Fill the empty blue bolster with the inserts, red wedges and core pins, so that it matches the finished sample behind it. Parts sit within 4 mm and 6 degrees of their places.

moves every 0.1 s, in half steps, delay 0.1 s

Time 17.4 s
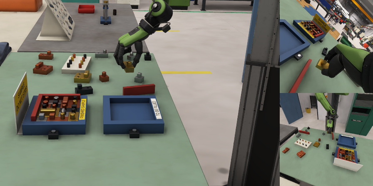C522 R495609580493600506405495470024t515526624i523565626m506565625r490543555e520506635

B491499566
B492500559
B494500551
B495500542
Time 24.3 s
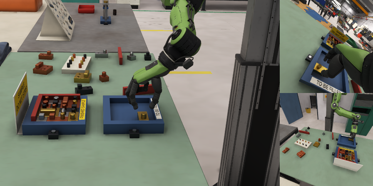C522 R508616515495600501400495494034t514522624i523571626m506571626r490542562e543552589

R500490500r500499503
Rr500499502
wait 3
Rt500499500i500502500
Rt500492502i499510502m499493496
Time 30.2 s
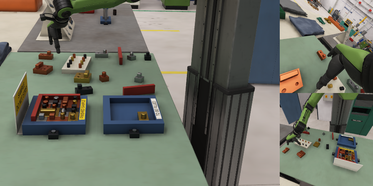C522 R414614650498600506456494589070t515488623i515601625m506543574r490540566e496551649

hold
R500500500
hold
hold
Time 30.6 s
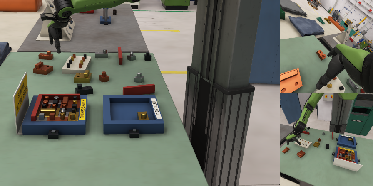C522 R415614650498600506456494589070t515488623i515601625m506543574r490540566e496551648

hold
hold
R493500512500512500500t500506501i500494500 B500500500
R484500526501524498500t500512501i500489500
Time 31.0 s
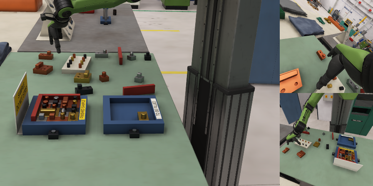C522 R415614651498600506457494590070t515488623i515601625m506543574r490540566e496552649

R472500537501532498500t500515501
R467500543501538498500t500513500i500490499
R470498547500540500500t500513500i500488500
R477498545500540500500t500513500i500487500
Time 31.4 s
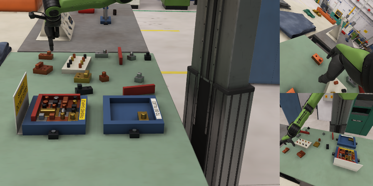C522 R408615659501600506481494598046t515504624i515587625m506543574r490540566e487552643

R483498541500536500500t500513500i500487500
R487502536497530501500t500511500i500495500
R490512526497518501500i500495500
R494518517497508501500t500501500i500496500
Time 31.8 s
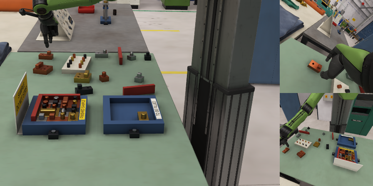C522 R404616667502600504506496600025t515519624i515575625m506543574r490540566e475549638

R498518510497500501500t501509498i501486497m500500498r500500498
R501516504499496502500t500502500i500498500m500501500r501500500
R501510503t501512498i501490498m500500499r500500498
Rt499497501i499506502m500500501r500500501
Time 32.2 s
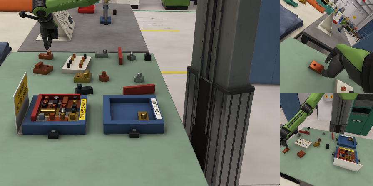C522 R404620669502600502507497600016t515525624i516567624m506543573r490540565e472548636

Rt500496501m500500501
Ri499507501
hold
hold
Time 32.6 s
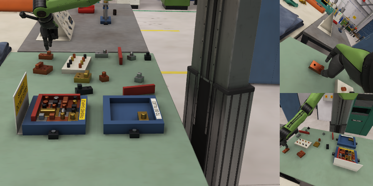C522 R404620669501600503507497600021t515522625i515571625m506543574r490540566e472548636

hold
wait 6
R500512500497500501500t500506500i500496500
R499524502
R502526501497500501500t500506500i500496500
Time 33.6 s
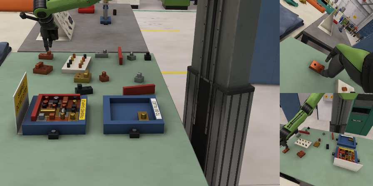C522 R404622670501600502507498600018t515524625i515570625m506543574r490540566e472548636

R500522500497500501500t500505500i500495500
R500518500497500501500t500505500
R500512500t500505500i500495500
Rt499505500i500495500
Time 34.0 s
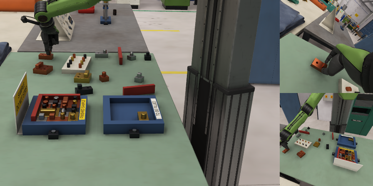C522 R404626670500600499506501600009t515531625i515565625m506543574r490540566e470548634

R500500500500500500500t499505500i500495500
Rt500505500i501495500
Rt500502500i500498500
Rt501512496i502488496m500500499r500500499
Rt503524490i504478490m500500497r500500497
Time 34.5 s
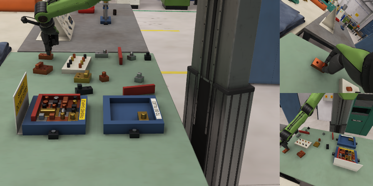C522 R404626670500600499506501600003t515534625i516561626m506543574r490540566e470548633

Rt504531485i506470485
Ri505472486m500500497r500500497
Rt503530486i504471486m500500497r500500497
Rt504530486m500500497
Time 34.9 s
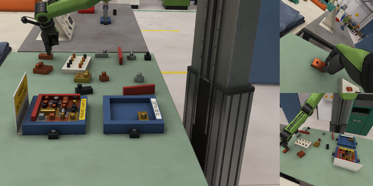C522 R404627670500600499506501600000t515536624i516559625m506544571r490540563e470548633

Rm500500497r500500497
hold
Rm500500497r500501497
hold
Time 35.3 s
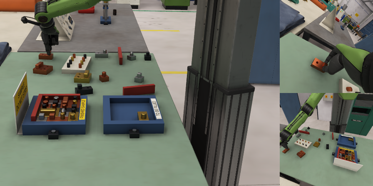C522 R404626670500600499506501600001t515536624i517560625m506544568r490540559e470548633

hold
Rm500500497r500501498
hold
hold
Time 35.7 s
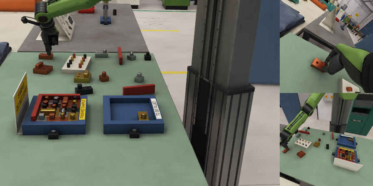C522 R404626670500600499506501600001t515536624i517560625m506544564r490542557e470548633

R499498497t505530486m500501499r500501499
hold
hold
hold
R500478500503510499500
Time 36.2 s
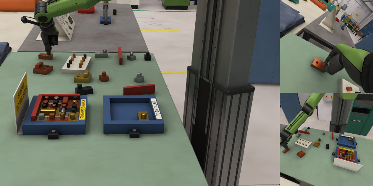C522 R404626670500600499506501600001t515536624i517560625m506545563r490543555e470548633

R498456499503520497500
R499438497506524496500
R500430500506522494500
R495440519509498499500
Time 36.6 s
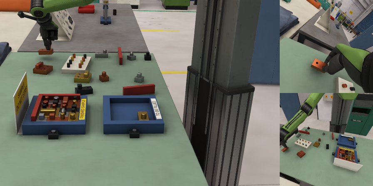C522 R404619670502600501518498598001t515536624i517560625m506545563r490543555e468546634

R489458536512472502500
R488476540513454505500
R486490533513444505500
R488498521511440504500
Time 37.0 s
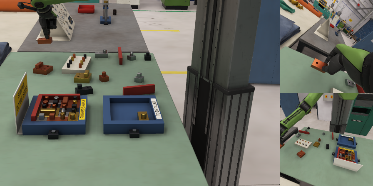C522 R402609676500600510503490599001t515536624i517560625m506545563r490543555e473545642

R490500511511440504500
R494498500511440504500
R499498491509440503500
R503498480508440503500
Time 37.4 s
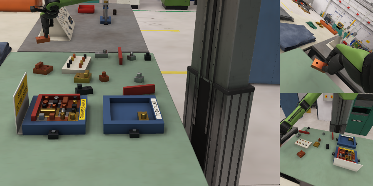C522 R399609680492598517459481589001t515536624i517560625m506545563r490543555e485544652

R508498471508440503500
R514498462506440500500
R518500456504440499500
R523500449503440499500
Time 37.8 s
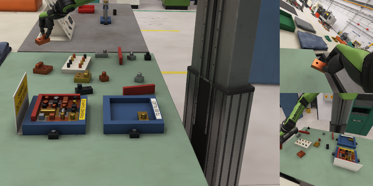C522 R400609674483597517424476560001t515536624i517560625m506545563r490543555e495538662

R531498443501440496500
R540498438500440494500
R545498433498440493500
R550498433498440493500t506530486
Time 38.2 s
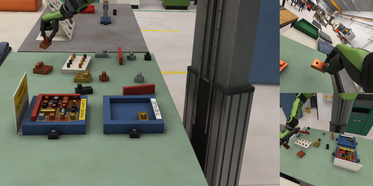C522 R406609662479597510405478520001t515536624i517560625m506545563r490543555e500529669

R552496434499442491500
R555496437499446491500
R560498439498446493500
R563498444498448493500
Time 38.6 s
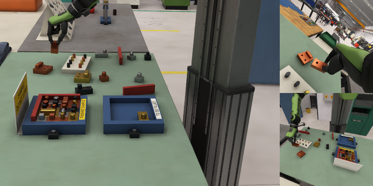C522 R418609647482598502404483477001t516536624i517560625m506545563r490543555e501518674

R565496449498450493500
R569496450496454492500
R569498455495458490500
R572498460495460490500
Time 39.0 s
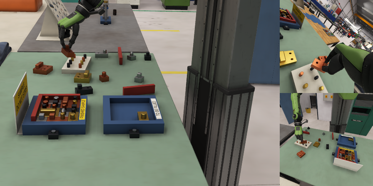C522 R432609634488599495419487443001t516536624i517560625m506545563r490543555e500511677

R574498467495462492500
R578500477496462492500
R580500484497460490500
R571496487498460493500
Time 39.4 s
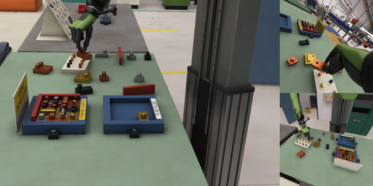C522 R449609627497599489439490421001t516536624i517560625m506545563r490543555e497505678

R555494488499464497500
R536494490498474499500
R520494490500486500500
R508496495500494500500
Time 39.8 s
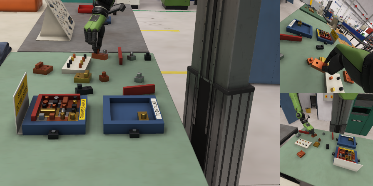C522 R462608624502599488461490408001t516536624i517560625m506545563r490543555e493500678

R503498499501498498500
hold
R499500497
B500500501
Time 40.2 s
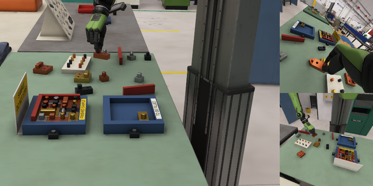C522 R463608624503599488464490407001t516536624i517560625m506545563r490543555e492499677

B497500507
B491500517
B483500530
B477499542
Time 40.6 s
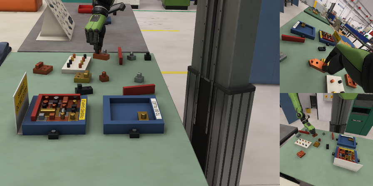C522 R463608622504599489466490406001t516536624i517560625m506545563r490543555e491499677

B472499553
R501498498 B468498559
B464498566
B461497572
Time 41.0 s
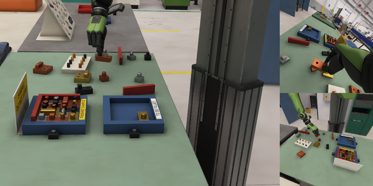C522 R466608613505599489481490402001t516536624i517560625m506545563r490543555e485499672

B460497575
B460497575
B461497573
B462497570
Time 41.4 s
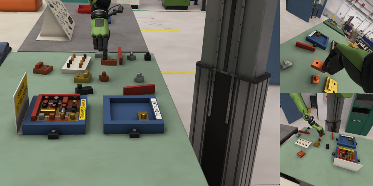C522 R473608602508599491504490401001t516536624i517560625m506545563r490543555e477499663

B465498564
B470498556
B475499547
B480499536
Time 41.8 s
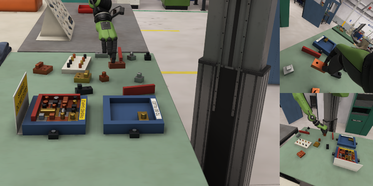C522 R480608593509599492523490403001t516536624i517560625m506545563r490543555e473499654

B487499525
R500500500 B493499513
B500500508
B506500515
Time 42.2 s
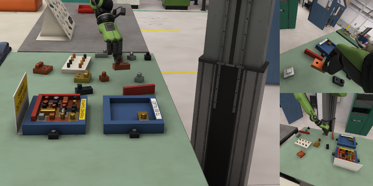C522 R484608591510599493531490405001t516536624i517560625m506545563r490543555e472499650

B510500530
B514500545
B519501557
R500498494500498500500 B522501566
